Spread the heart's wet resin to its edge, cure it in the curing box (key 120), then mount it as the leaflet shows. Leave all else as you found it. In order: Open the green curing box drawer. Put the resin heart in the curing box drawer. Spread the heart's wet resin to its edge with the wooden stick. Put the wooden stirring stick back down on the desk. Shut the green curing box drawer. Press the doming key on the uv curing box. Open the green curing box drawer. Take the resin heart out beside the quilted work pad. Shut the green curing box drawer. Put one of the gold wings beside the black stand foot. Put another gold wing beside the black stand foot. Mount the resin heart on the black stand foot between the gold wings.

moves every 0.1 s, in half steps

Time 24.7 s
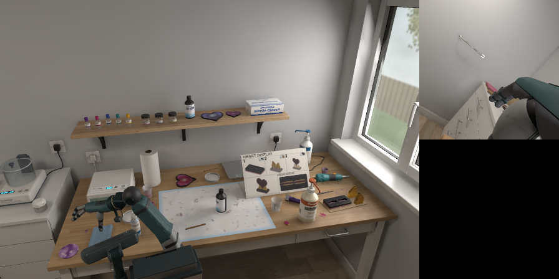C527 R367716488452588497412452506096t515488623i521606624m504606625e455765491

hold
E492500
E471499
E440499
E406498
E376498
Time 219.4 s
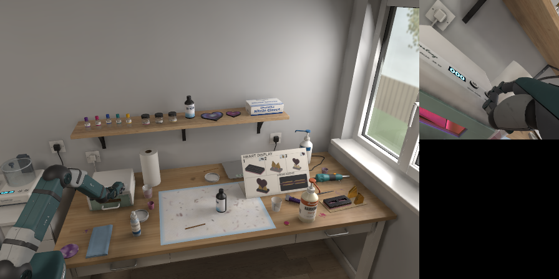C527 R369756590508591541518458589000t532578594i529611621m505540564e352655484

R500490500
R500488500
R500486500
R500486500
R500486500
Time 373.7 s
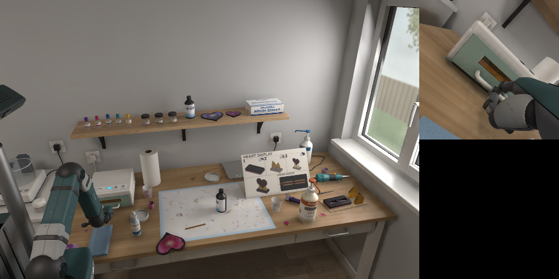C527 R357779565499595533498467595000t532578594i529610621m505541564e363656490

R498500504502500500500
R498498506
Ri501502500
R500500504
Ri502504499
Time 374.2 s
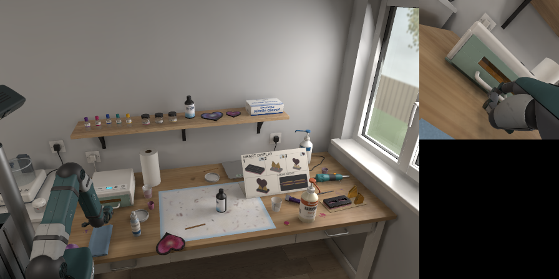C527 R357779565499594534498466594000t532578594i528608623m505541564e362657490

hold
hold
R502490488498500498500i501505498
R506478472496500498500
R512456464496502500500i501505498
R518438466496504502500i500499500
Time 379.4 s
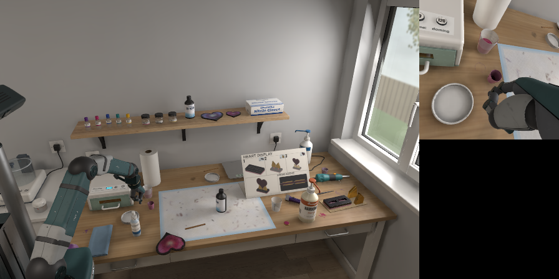C527 R395749559471590468548543576000t532578594i529610622m505541564e380644479

R500492500
hold
hold
R500482500
R498458500
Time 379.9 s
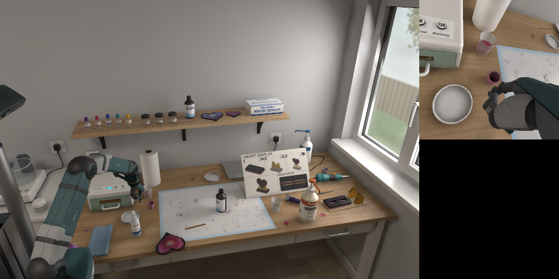C527 R395747560470590467548543576000t532578594i529610622m505541564e380643478

R494432500504492498500
R486418502508480494500
R478424502514468490500
R472438504516460486500
R468448504518458484500
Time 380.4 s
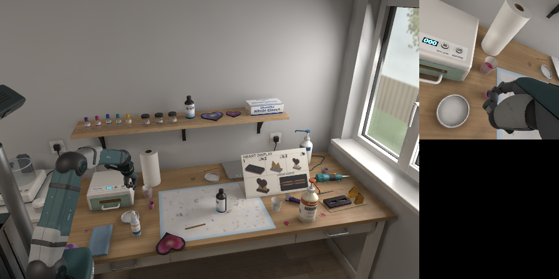C527 R391729560485595472531532590000t532578594i529610622m505541564e376634470

R466450504518458484500
R466452502518458482500
R466454502518456480500
R468454502518458480500
R466454502518458478500
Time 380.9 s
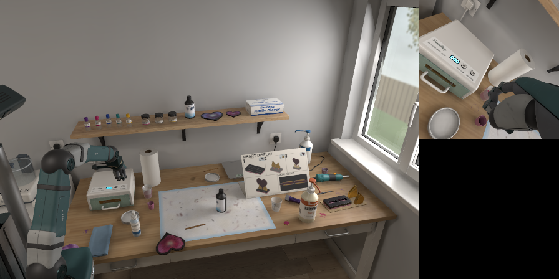C527 R384717562510599487498513599000t532578594i529610622m505541564e371627461

R466452502518460478500
R466452502518460476500
R468456500518462476500
R470460500516466478500
R476468500514474482500
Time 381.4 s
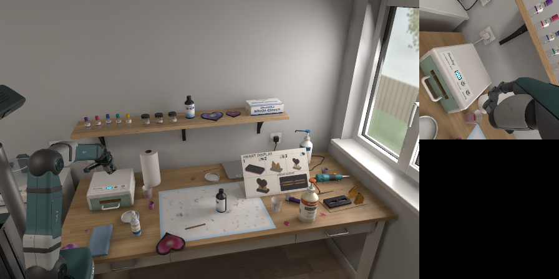C527 R377706563531595509467502594000t532578594i529610622m505541564e367621451

R484478502510482488500
R492488500504490494500
R496496500
R500500500500500500500
R500500500
hold
Rt500493508i499499500m500499504
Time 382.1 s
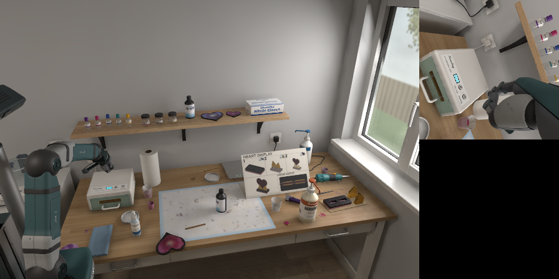C527 R375703563535593514462500592000t532578594i529610622m505541564e366620449

Rt498472524i496498501m500500523
Rt491445531i494497502m500526552
Rt485423520i494497502m499559554
Rt487442507i496497502m499557534
Rt491463497i498499501m499536509
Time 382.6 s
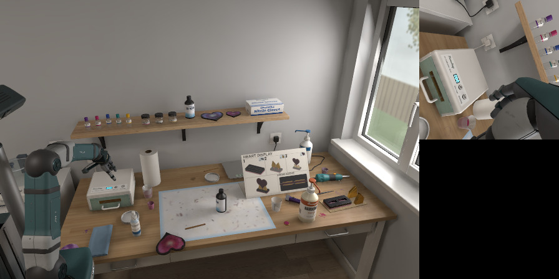C527 R375703563535593514462500592078t520505627i522607624m504588625e366620449

Rt496484497m500518500
Rt498491498
hold
Rm500502500
B502500500
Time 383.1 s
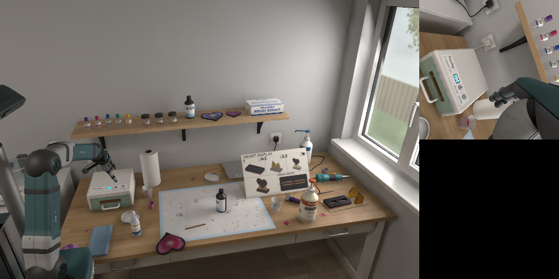C527 R375703563535593514462500592096t516488623i521606624m504606625e366620449

B505500500
B510500499
B514500499
B518500499
B522500499
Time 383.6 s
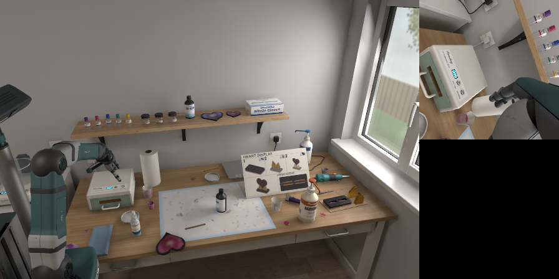C527 R381703564535593514462500592096t516488623i521606624m504606626e372620449

B526500499
B530500498
B534500498
B538500498
B541500498
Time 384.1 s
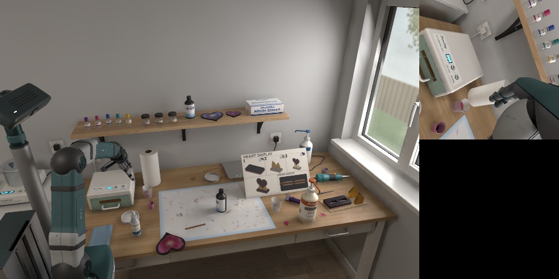C527 R397703566535593514462500593096t516488623i521606624m504606626e388620452

B544500497
B548500497
B552500497
B555500497
B557500497
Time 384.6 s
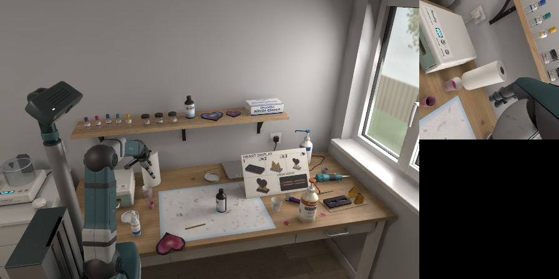C527 R424703569535593514463500593096t516488623i521606624m504606626e413620455

B560500497
B563500497
B566500497
B568500496
B570500496
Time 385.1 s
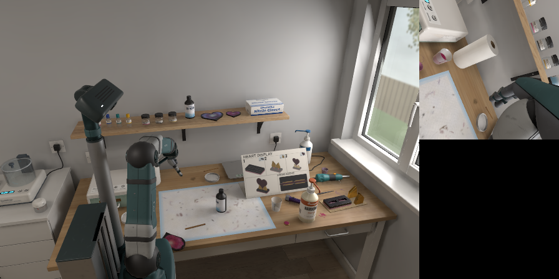C527 R457703573535593513464500593096t516488623i521606624m504606626e445620459

B572500496
B574500496
B576500496
B577499496
B578499496
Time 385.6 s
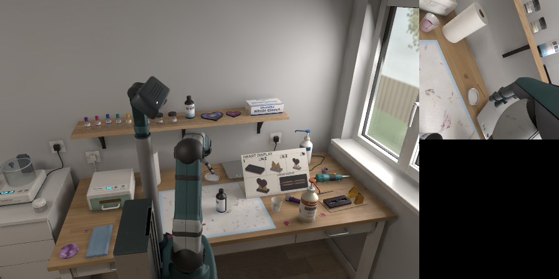C527 R498703577535593513465500594096t516488623i521606624m504606626e484620463

B579500497
B580500499
B580500497
B580500495
B581500496
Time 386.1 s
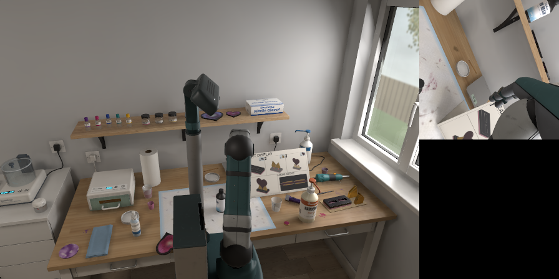C527 R540703580535593512466500594096t516488623i521606624m504606626e525620466

B581499495
B581499496
B580500497
B579500498
B578500496
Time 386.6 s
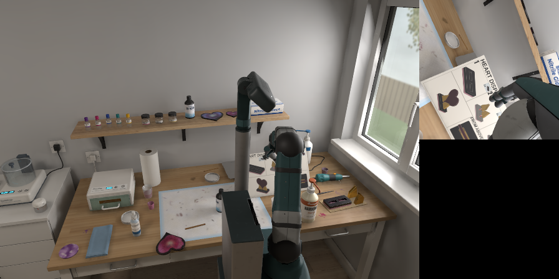C527 R583703583535593512468500595096t516488623i521606624m504606626e566620470

B577499496
B576500496
B574500497
B572500497
B570500496
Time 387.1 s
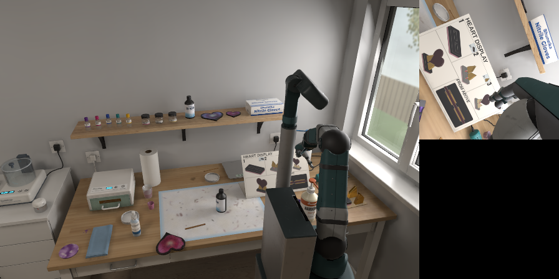C527 R624703586536593511469500595096t516488623i521606624m504606626e606620472

B568500496
B567500497
B564500497
B561500497
B558500496
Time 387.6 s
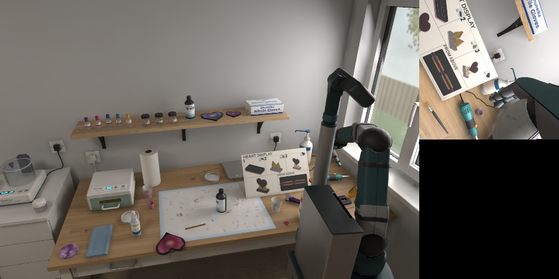C527 R659704587536593511470500595096t516488623i521606624m504606626e639620474

B555500497
B552500497
B548500497
B545500498
B541500498
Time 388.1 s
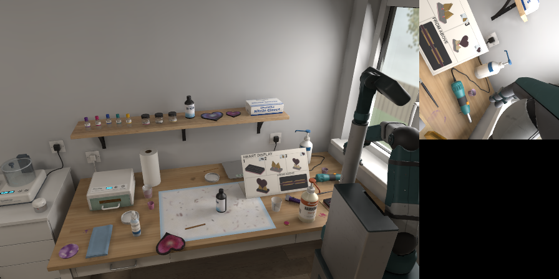C527 R686703588536593511471500596096t516488623i521606624m504606626e666620475

B538500498
B534500498
B531500499
B527500499
B523500499
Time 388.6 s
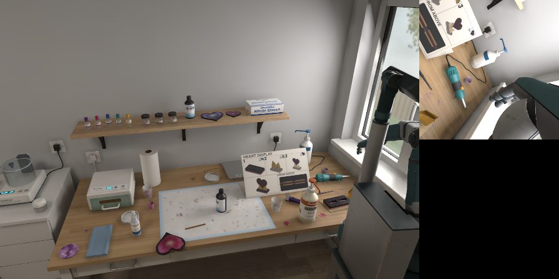C527 R704703589536593511471500596096t516488623i521606624m504606626e683620476

B518500499
B514500499
B510500500
B506500500
hold
